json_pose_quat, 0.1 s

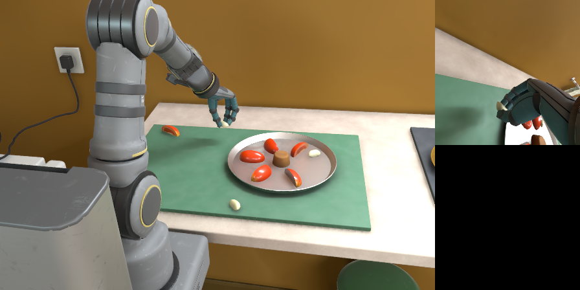R 513 -60 959, 0 0 -100, 78 -63 0, 9, tips 13 28 104, 18 50 105, 4 50 105. Base. Camera -423 -284 1461, 83 22 -51, 22 -97 -5
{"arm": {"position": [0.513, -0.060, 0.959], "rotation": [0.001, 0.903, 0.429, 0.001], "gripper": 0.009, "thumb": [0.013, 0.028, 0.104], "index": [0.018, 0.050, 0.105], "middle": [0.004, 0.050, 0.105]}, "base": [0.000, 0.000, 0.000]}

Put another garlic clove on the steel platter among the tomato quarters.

{"arm": {"position": [0.490, -0.112, 0.952], "rotation": [0.001, 0.874, 0.486, 0.001], "gripper": 0.000, "thumb": [0.013, 0.034, 0.103], "index": [0.018, 0.047, 0.104], "middle": [0.004, 0.048, 0.104]}}
